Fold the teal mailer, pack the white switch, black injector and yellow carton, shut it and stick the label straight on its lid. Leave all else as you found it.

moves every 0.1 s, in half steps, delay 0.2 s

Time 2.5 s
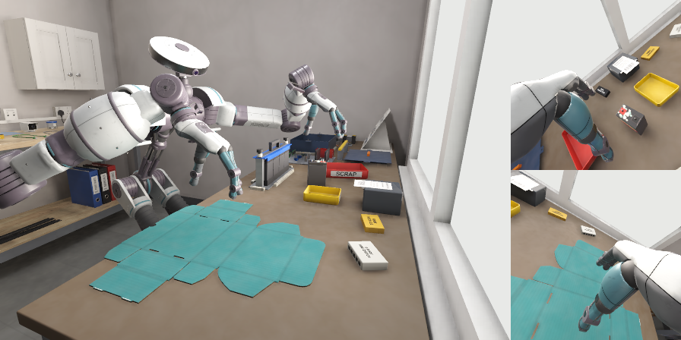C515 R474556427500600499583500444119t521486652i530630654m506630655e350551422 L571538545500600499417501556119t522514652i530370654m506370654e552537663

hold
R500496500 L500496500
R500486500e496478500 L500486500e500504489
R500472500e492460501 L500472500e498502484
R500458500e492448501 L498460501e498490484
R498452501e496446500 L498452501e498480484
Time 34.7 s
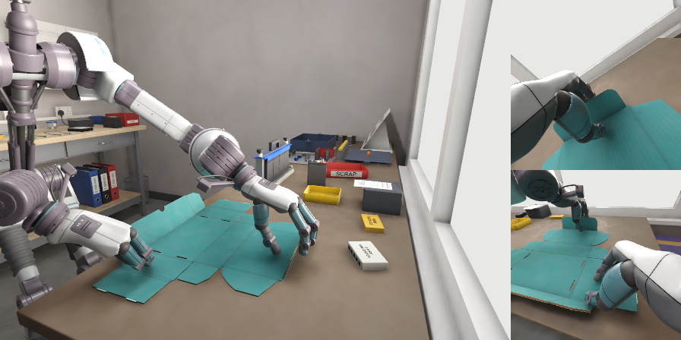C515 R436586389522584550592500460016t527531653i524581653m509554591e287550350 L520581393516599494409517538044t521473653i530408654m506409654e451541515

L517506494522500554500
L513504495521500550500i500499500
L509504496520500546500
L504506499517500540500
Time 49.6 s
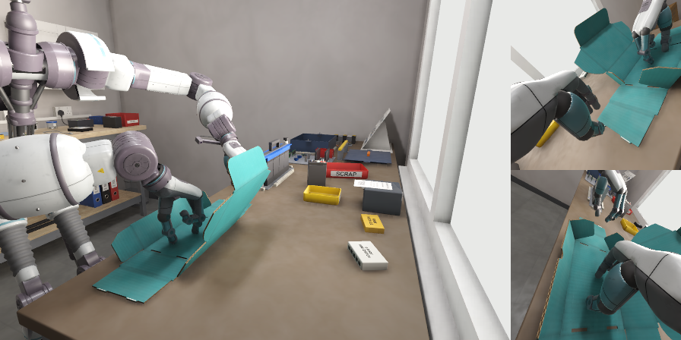C515 R455586419501600500567500574028t521525652i522591654m509555591e337540354 L489579482515596477448528581030t521467653i529416655m506417655e434493617

Rt500500501i500501501 L499526485
Ri500500501 L496510478
Rm500500499 L495508474t502501500
Ri500501500 L495508476
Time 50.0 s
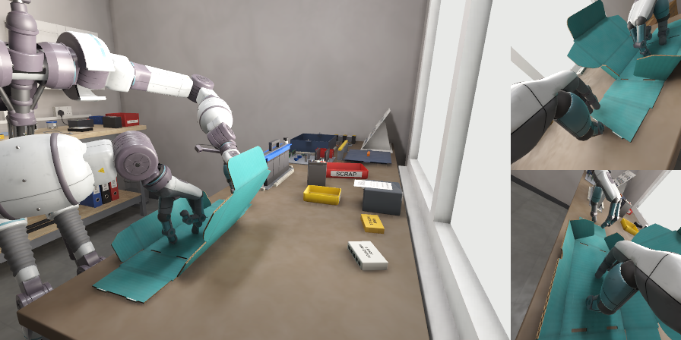C515 R455586419501600500567500574028t521525653i522591654m509555591e337540354 L489584480515596477448528581029t520466653i529416655m506417655e436496615

hold
Lt506499501
Rt500499500m500500501 L500506494
L500502494t508497501
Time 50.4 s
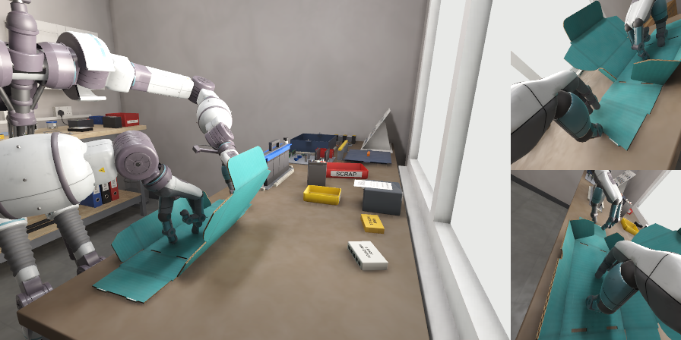C515 R455586419500600499568500574028t521525653i522591654m509555590e337540354 L488583478515596478448527581032t516469653i529416655m506417655e437497614

L502500493t510497500
R497536497 L499496492t511496500
Rt500501501i500500501 L499492492
Rt500502501i500499501m500500498 L498488490t512495500
Rt500502500m500500497 L498488488t513494499
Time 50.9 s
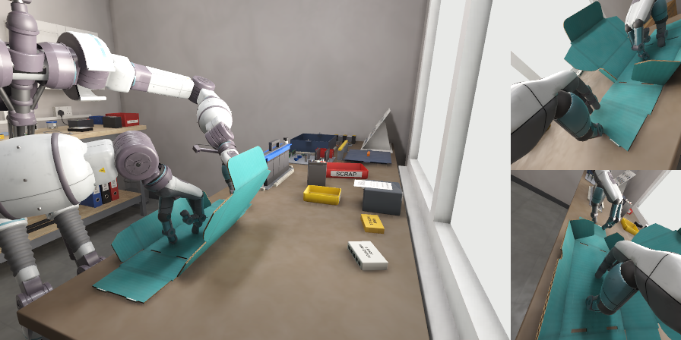C515 R455586419501600499567500574028t521524653i522591654m509555591e337540354 L488583478516596477448527581033t517470654i529416655m506417655e437497614

Rt500501500i500501500 L497486486t513493499
L494484485t514492499
Rt500501500 L494480485t515491499
Rm500500501 L494480483t515491498
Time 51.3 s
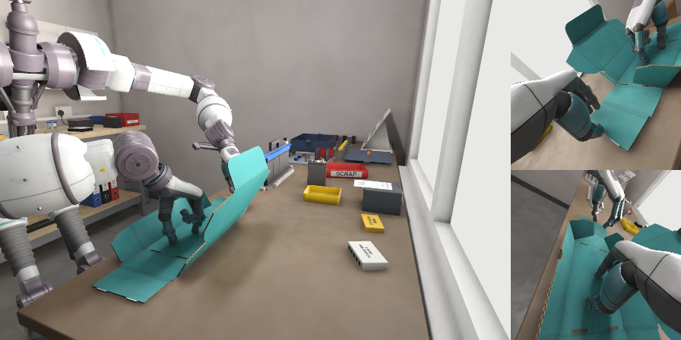C515 R455586419501600500568500574028t521524653i522590654m509555588e337540354 L488580478516596478449527581034t517471654i529416655m506417655e437496614

Rm500500502 L495476481t515490498
L493466475t515490498
L492454467t515490498
Ri500500501m500500499 L487446460
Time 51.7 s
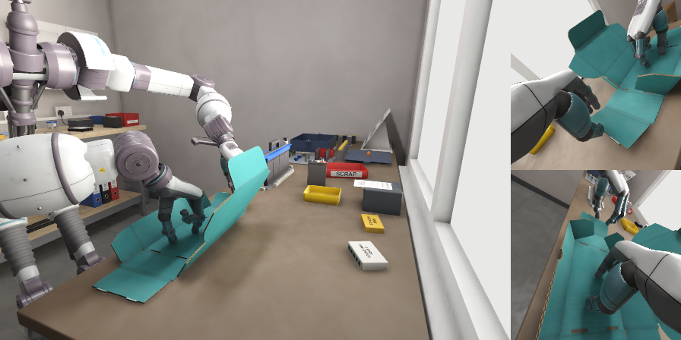C515 R455586419500600499568500574028t521524653i522590654m509554589e337540354 L487575477516596478449527581032t519469653i529416655m506417655e437495615

Rt500502501 L487444454
Rt500502500i500498500m500500498 L485444450t503499500
Ri500499500m500500498 L483450449t501502501
Rt500501500i500500501 L484460446t499503501e527504469
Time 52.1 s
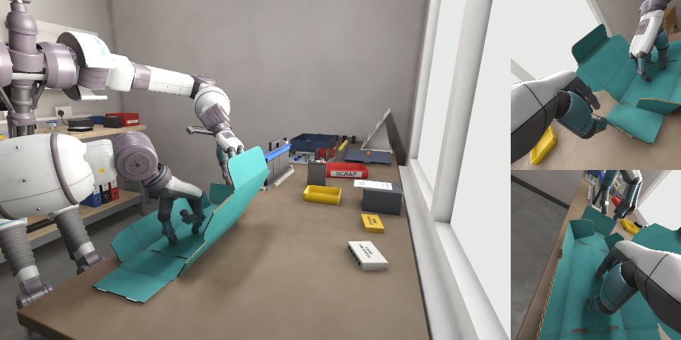C515 R455586419501600500567500574028t521525653i522591654m509555589e337540354 L484563469515596477448528581023t532461652i529416655m506417655e440494612

Rt500500501i500500501 L482470442t497503501
Rm500500501 L482480441t495503501
Ri500501500m500500502 L480490441t494502501
Ri500501500 L482498441t494502500
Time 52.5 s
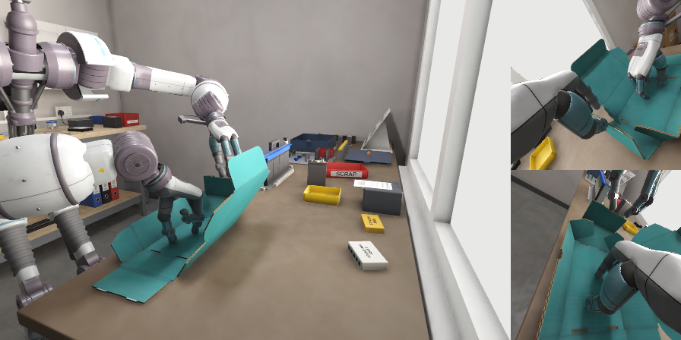C515 R455586419501600500567499574028t521524653i522590654m509555587e337540354 L480554458515596477448528581027t529465653i529416655m506417655e445496604

Rm500500502 L484504442t496501500
Rt500499500 L483508444t497501500
L491504465t499500500
Rm500500501 L507490506
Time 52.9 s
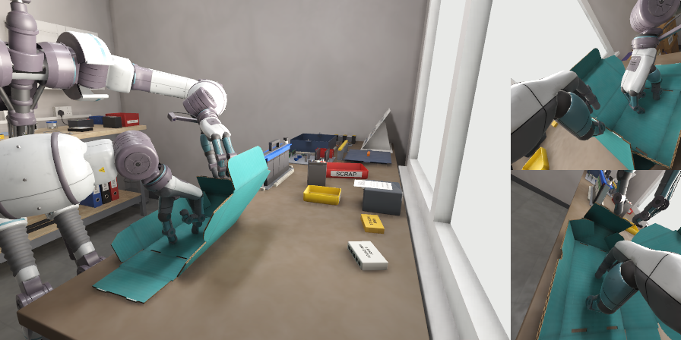C515 R455586419500600499568500574028t521524653i522591654m509554589e337540354 L475553448515596477448528581030t522468653i529416655m506417655e449500597

Ri500502501 L524480547e478464545
L535482575e463452567
L538492584
L538500584
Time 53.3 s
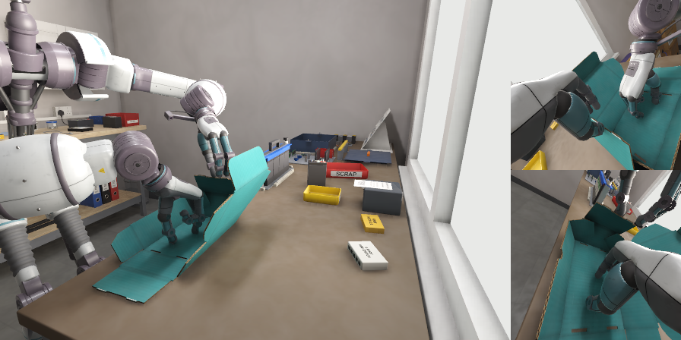C515 R455586419501600500567500574028t521524653i522591654m509554590e337540354 L475551448515596477448528581031t520468654i529416655m506417655e449500597

L531502565t501499500
L519504533
Rm500500501
hold
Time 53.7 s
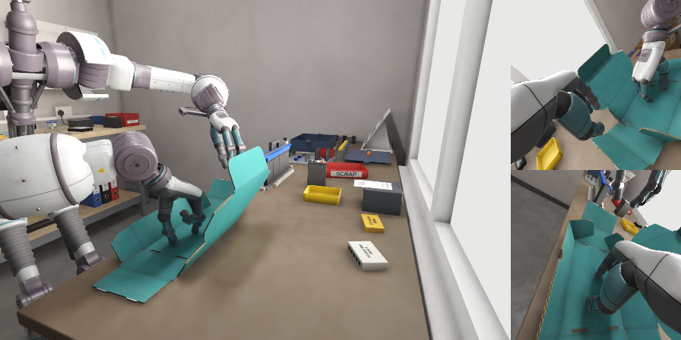C515 R455586419501600500567500574028t521524653i522591654m509554590e337540354 L482549464516596477448528581030t521468654i529416655m506417655e441491611

hold
Lt500501500i500499500m500500499
Lt500510501i499488502m500507496
Lt500526502i496473502m501523475
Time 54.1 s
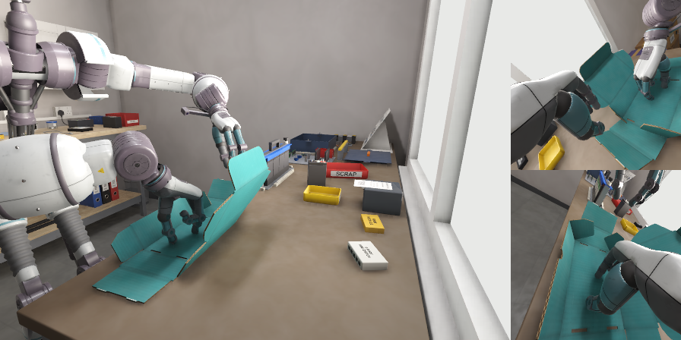C515 R455586419501600500567499574028t521524652i522591654m509554591e337540354 L483549465515596477448528581030t521467654i529416655m506417655e440491612

Lt500538500i493462499m502525456
Lt501536497i494471497m502516452
Li496481496m501504469
Lm501503487
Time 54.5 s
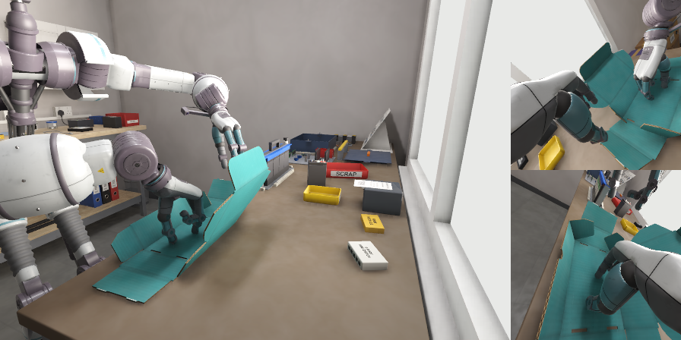C515 R455586419501600500567499574028t521524652i522591654m509554591e337540354 L483549466515596477448528581066t521499655i524382656m507443618e440491612

Lm500502492
hold
R497516497t500498501i500503501
R494472496t500493501i499508501m499500501
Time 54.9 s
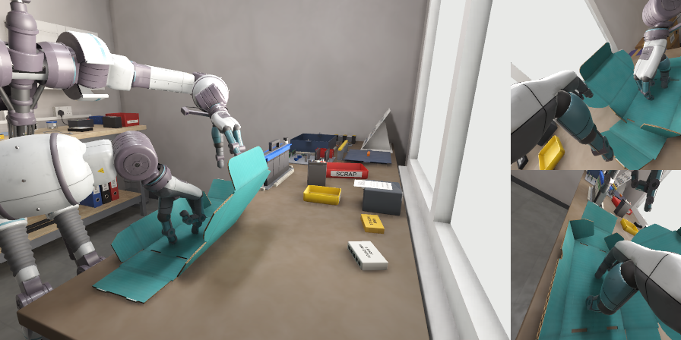C515 R455586419501600500567499574028t521524652i522591654m509554591e337540354 L483549466515596477448528581084t522513652i522372653m508446596e440491612

R488428490t500486501i499514501 L497504486503506501500t500497501i500503501
R475394479t500486500i500514500m500500502 L477506462510520503500t500494501i500507501
R459406471503506501500m500500501 L461512438515532505500t500491501i500510501
R455434461507522502500 L457516426517538506500t499490500i499510500e554516428
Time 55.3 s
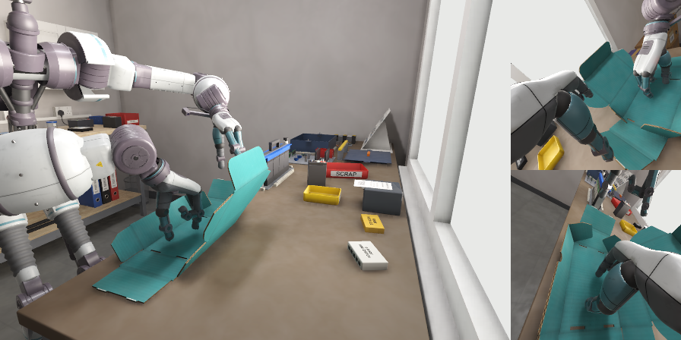C515 R453576417500600500567500574043t521515654i521602655m508554592e336536350 L483550464514596478450527583082t522512652i522374654m508446593e442492609

R458462458511538502500e433488463 L458518424517538506500t499490500i499509500e555514424
R464482460513550501500t500499500 L459518426517536504500t500490500i500510500e552514418
R468492467513556499500 L459518430517536504500t500489500i500510500
R469500469513560499500 L463520437517536506500t500489500i500505500
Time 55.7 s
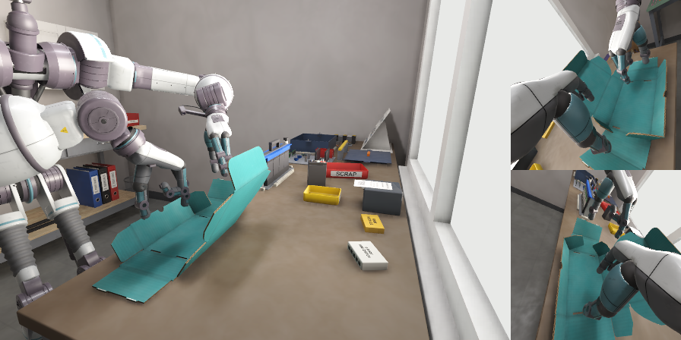C515 R444564410501600504580497560052t521508653i522608655m508554593e323533343 L473553450506599487473514595062t521499653i521387655m508446593e453496593

R468504467515560501500 L465534443515534507500t500495500i500504500
R469504465515560499500 L471550447513530506500t500501500i500501500
R469504465515560499500 L477570457508520503500t500496500i501507500m500500499
R468506467513558499500 L484594474504510500500t500499500i500501500m501500500e507536461
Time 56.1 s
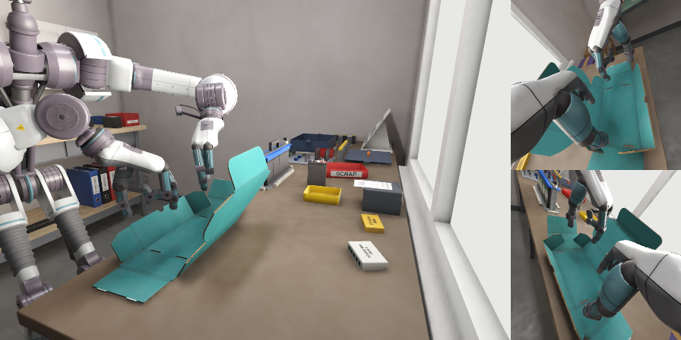C515 R438563404504599514597493522053t521508653i522608655m508554593e309536342 L465558437501600497497503600048t522489653i521395655m508446593e460500576

R467506470513558501500 L489606489t500497500i500503500e499538479
R467504470513560499500 L495596498i500498500m500500501e496536489
R470520473511550500500 L498582501e493534494
R477550483506526500500 L501566502e494526496
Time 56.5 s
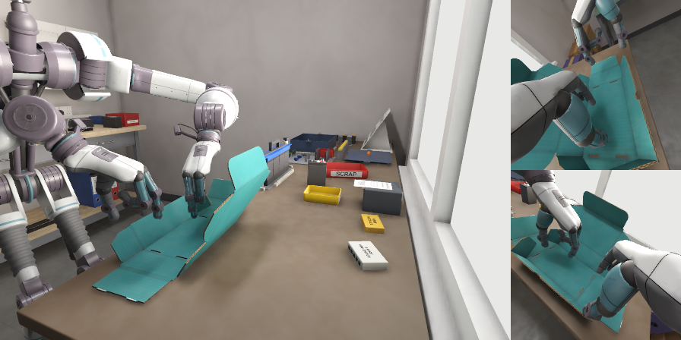C515 R433563398511597519599492485053t521508653i522608655m508554593e300539343 L463574432500600500504500600045t522488653i522398655m509446592e461505571

R493574492 L500550500
R514584492 L500536504
R541568484 L500536504503500501500t500501500
R567536475 Li500497500
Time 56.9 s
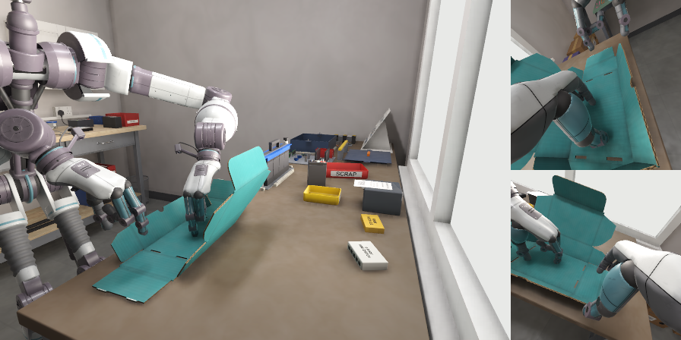C515 R428571395516596522592493463053t521508653i522608655m508554593e292544346 L462585432501600499504501600044t521487653i522399654m508446593e460510570

R581506482
R581486504e579504511 Lt501500501i500496501
R571480529e579506517 Li500495501
R557480553498502501500e573512524 Li500494501
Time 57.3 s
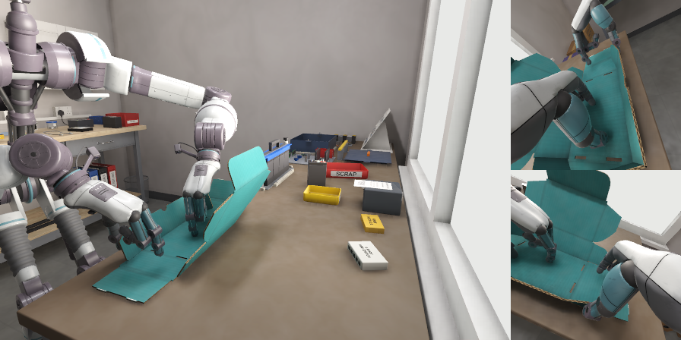C515 R441579391516596522593493463054t521507653i522608655m508554593e303549349 L462585432500600499504501600045t521488653i521399654m508446593e460510570

R538490571t502502500
R518506581 Li500493501
R498512550506500498500t503502500
R482504481515500494500
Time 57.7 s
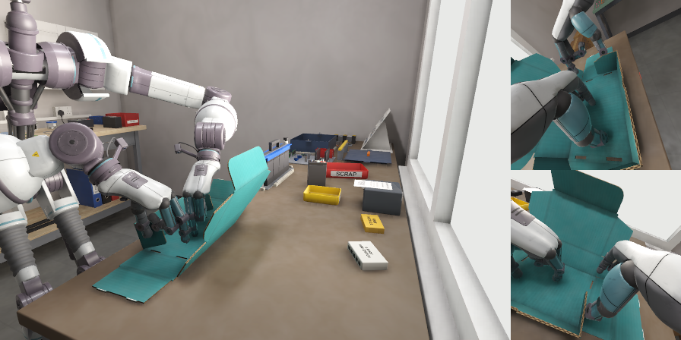C515 R450576402516597521593493463053t520508653i522608655m508554593e316552355 L462585432500600499504501600044t521487653i521399654m508446593e460510570

R478496419522498492500t502500500 Li500493500
R479496399528498489500t501499500e412468459 Lt501502500i500493500
R485500403532498488500t500499500 L501536502t501502500
R494502410532498488500t499499500 Lt501502500i500491500
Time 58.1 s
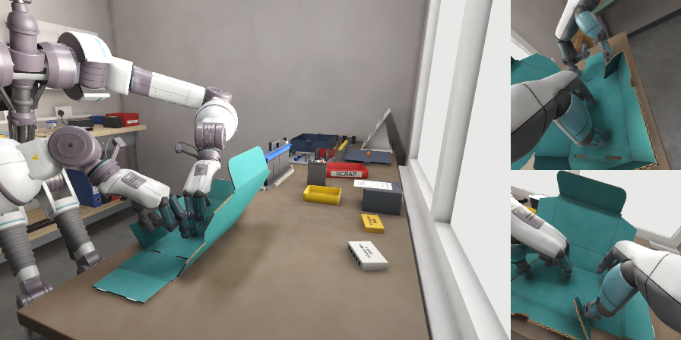C515 R447576398519593531593493463051t522509653i522608655m508554593e304551351 L462585432500600499504501600043t521486653i521399655m508446593e460510570

R504508419532498488500
R516508423530498489500 Lt501502500i500491500
R535510433524500491500 Li500490500
R564512448
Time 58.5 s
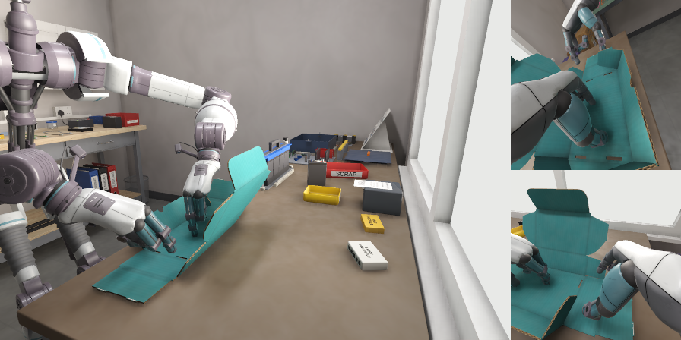C515 R445575383526582551593493463052t522508653i522608655m508554593e294547347 L462585432500600498504502600044t521486653i521399655m508446593e460510570

R568520483506500498500
R543536529 Lt501503500i500489499
R500542558 Li500489499
R459522556e458514503
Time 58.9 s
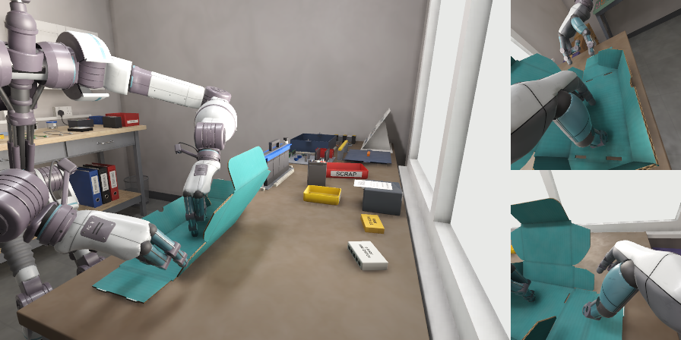C515 R456577375529576558593493463052t522508653i522608655m508554593e302549350 L462585432500600498504502600044t522487653i522399655m508446593e460510570

R440496546e442500494 Li500489500
R447482552e454500496
R476478567e484510508 Li500488500
R506484577e515522518
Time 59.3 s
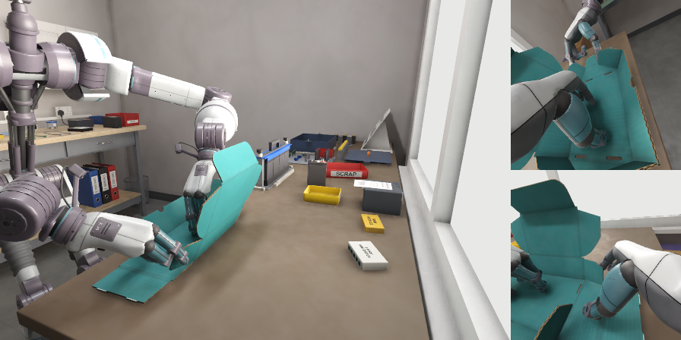C515 R448580387529577557592493462053t522508653i521609655m508554593e294551350 L462585432500600499504501600044t522487653i522398654m508446593e460510570

R531494576e542528527 Lt501503501
R550510569e557532532 Li499489500
R541514534i500498499 Lt501504501
R502506471502500499500i500499499
